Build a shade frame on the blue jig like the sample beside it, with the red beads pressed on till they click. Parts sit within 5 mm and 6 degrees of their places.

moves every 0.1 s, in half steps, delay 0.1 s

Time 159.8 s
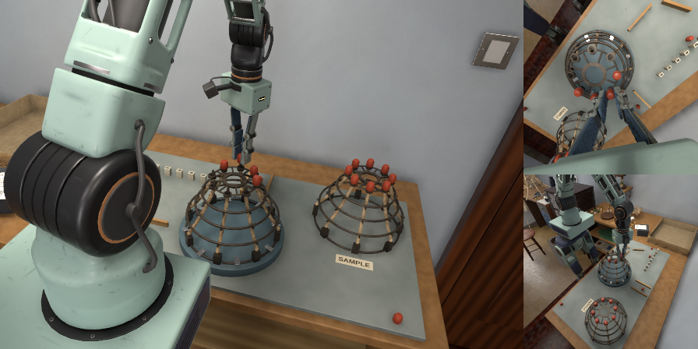C535 R498614433500600499428500570017e484485370

R498518500
R498520500
R498520500
R500518500
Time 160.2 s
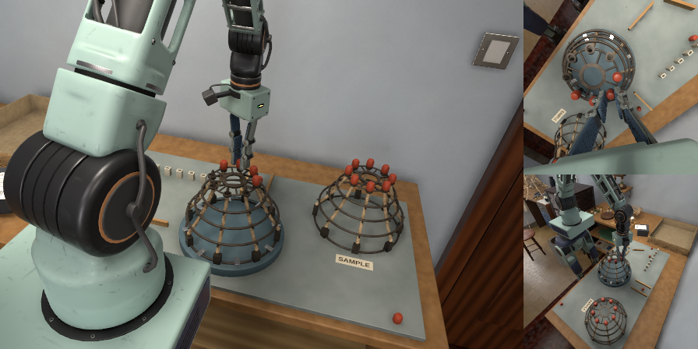C535 R498618433500600499429500570017e484487372

R500522502
R500524502500498500500
hold
hold
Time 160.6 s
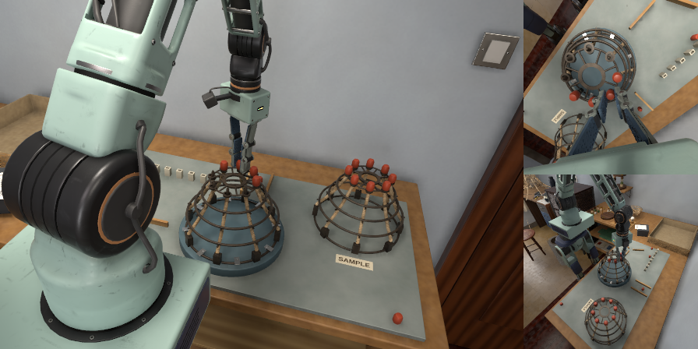C535 R498619433500600499429501570017e484487373

hold
R499504504
R499494504500498500512
R498492502
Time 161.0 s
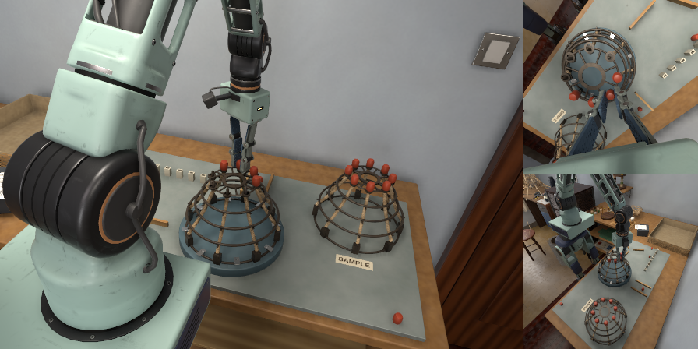C535 R498619433500600499428501570018e484487373

hold
hold
R500498500
R500486500
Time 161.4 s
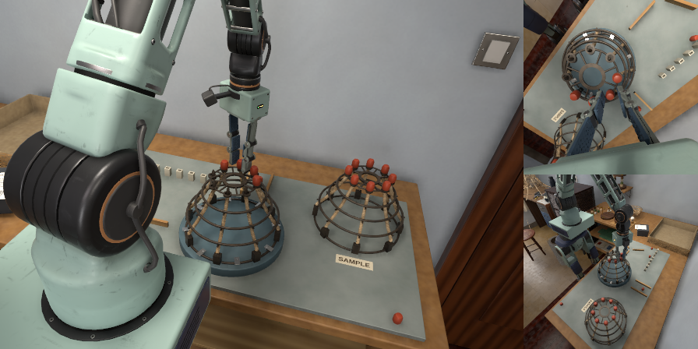C535 R498618433500600499428501569029e484487372

R500474500
R504464498
R511458493
R531466476
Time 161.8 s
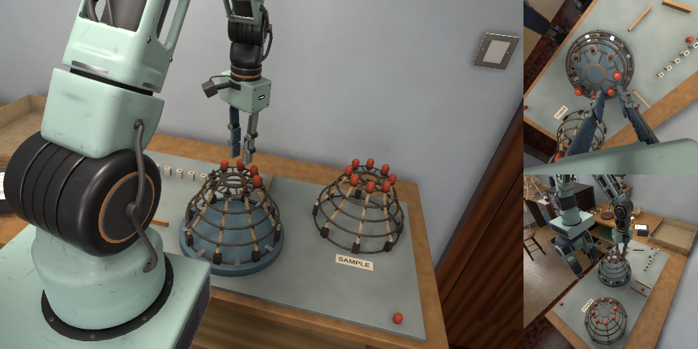C535 R499610432500600499428501569029e483484368

R555480457
R577498438
R590512428
R595522425
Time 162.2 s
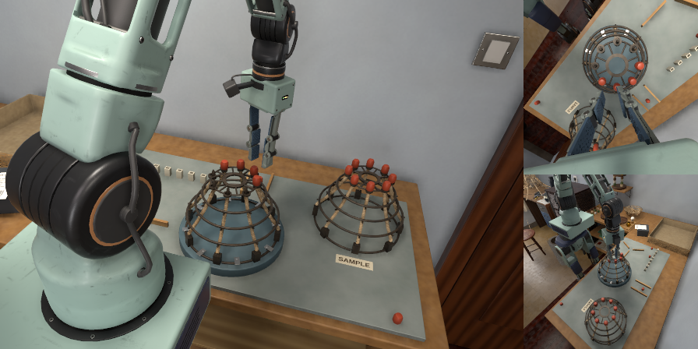C535 R511609422500600500428500569029e485481362

R594528428
R590532428
R593536426
R590540428e556520481
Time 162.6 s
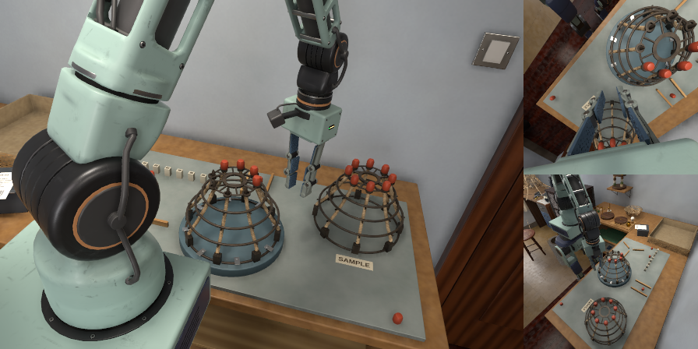C535 R532615406500600500428500569029e494482357

R590542430
R590544430
R588546430
R588550430
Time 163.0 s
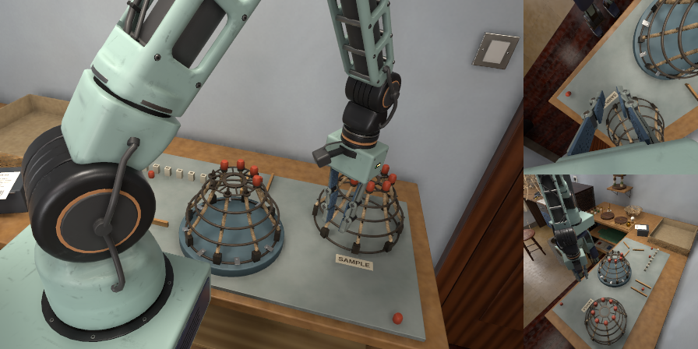C535 R552624390499600499428500569029e507487353

R586552431
R586556431
R582558435
R579562438
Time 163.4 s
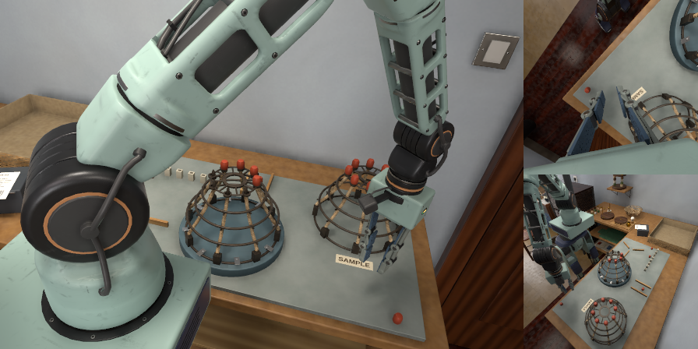C535 R573638373499600499428500569029e525500347

R570560445
R550554461
R527548478
R511538493
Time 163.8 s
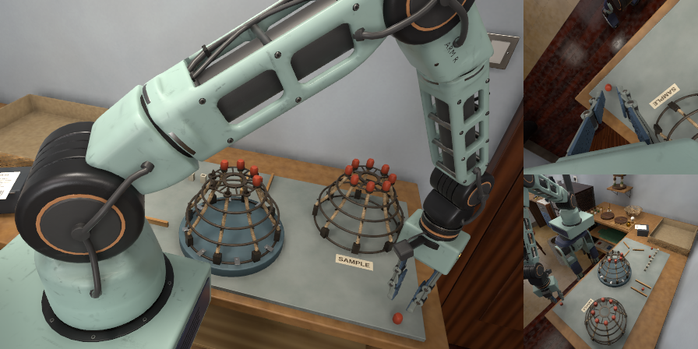C535 R584649364499600499428500569029e534509343

R504530498
R500518500
R500510502
R500504502
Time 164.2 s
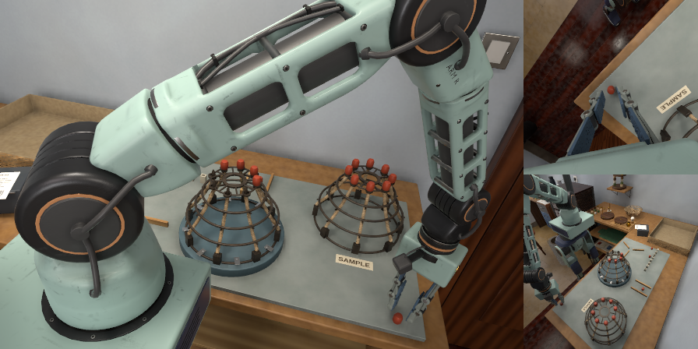C535 R585655364500600499428500569029e537515344

R500502500
hold
hold
R500508500500502500500
R498516502
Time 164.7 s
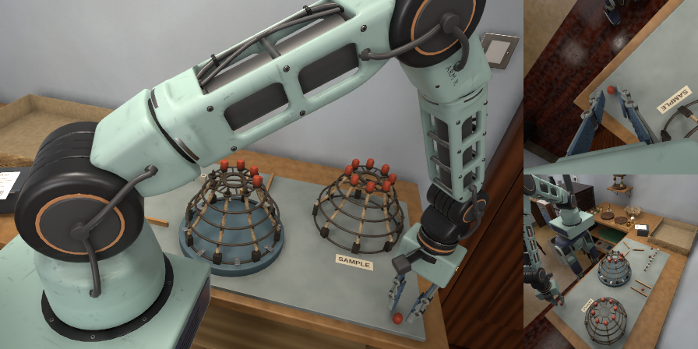C535 R585655364500600499428501569029e537515344

R498524502
R500526500
R500522500
R500514500500500500471
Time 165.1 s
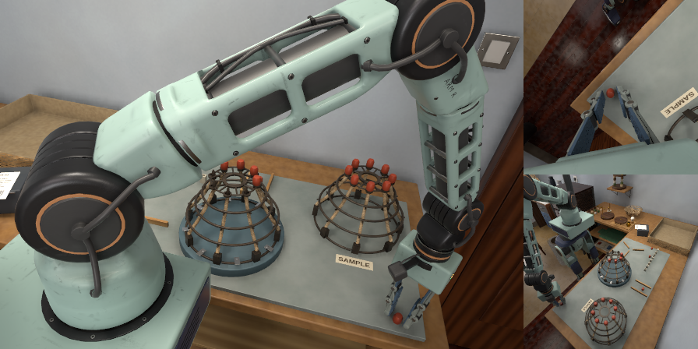C535 R585660364500600499428500570029e539518345

R500506500
hold
hold
R500500500
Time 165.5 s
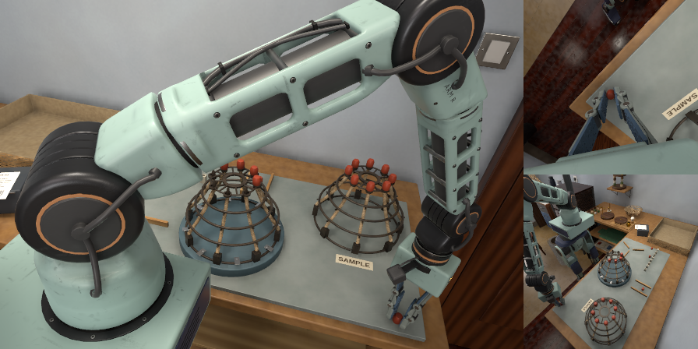C535 R585662364500600499428501570017e539519345

hold
R500498500
R500488500
R498474500
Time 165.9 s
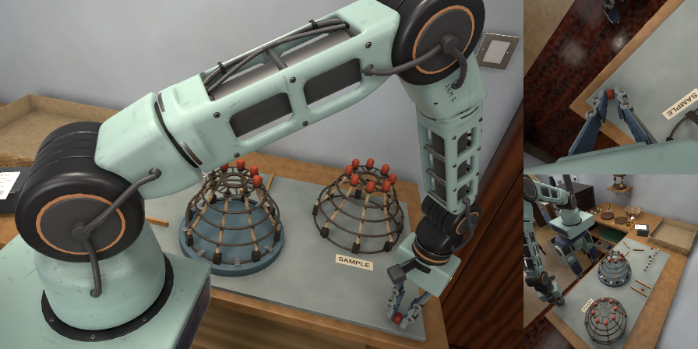C535 R585661364500600499428501570016e539519345

R493460505
R483448510
R461438523
R434434537
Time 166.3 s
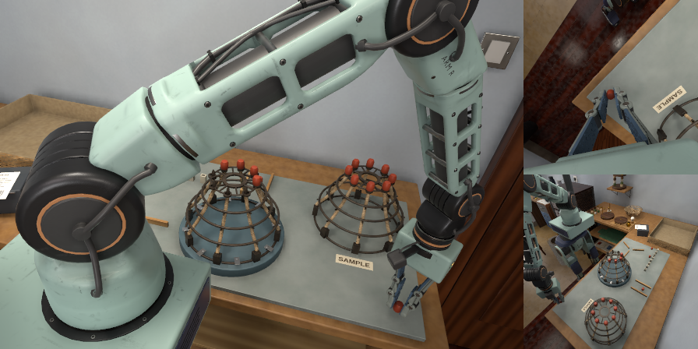C535 R582652366500600499428501570016e536513345

R415438545
R409442548
R406444552
R406446552e435448514
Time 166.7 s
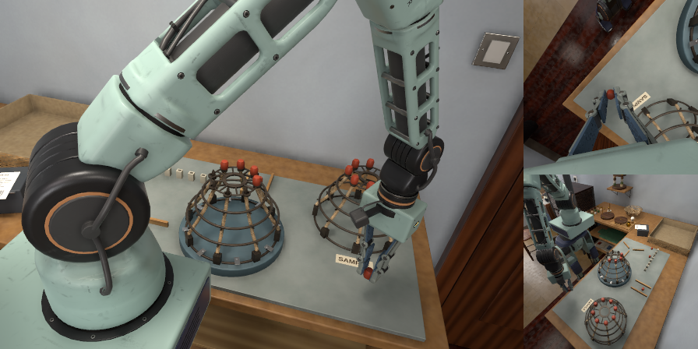C535 R561637377501600499429501570016e518495351

R404448553e433452511
R406448552e431456509
R406448552
R404448553
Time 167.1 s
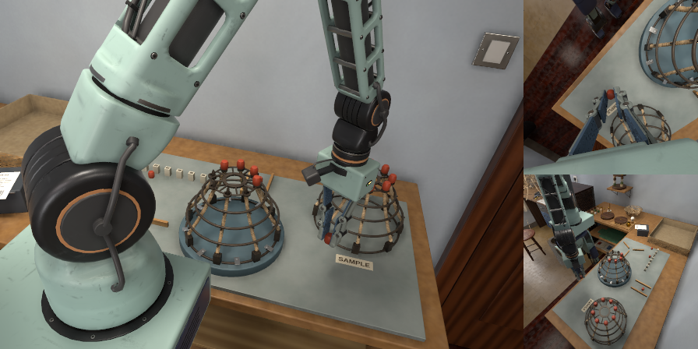C535 R540625388501600499429501570016e502485353

R404448553
R408448552
R406448552
R406450552
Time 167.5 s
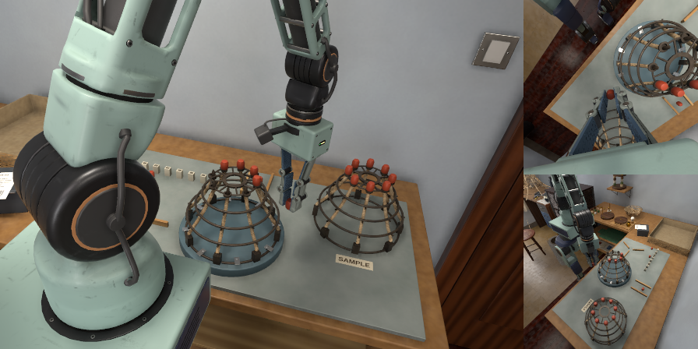C535 R519613400501600499429501570016e487478352

R415458547500498502500
R427468542
R449488529
R470506516
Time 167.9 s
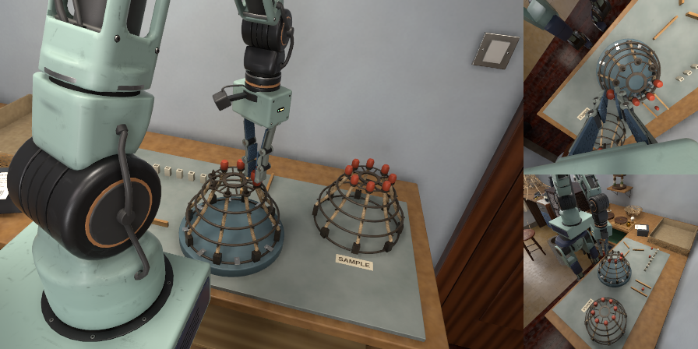C535 R503607409500600499428501569016e479475351

R489520507
R498524502
R500520500
R500512500
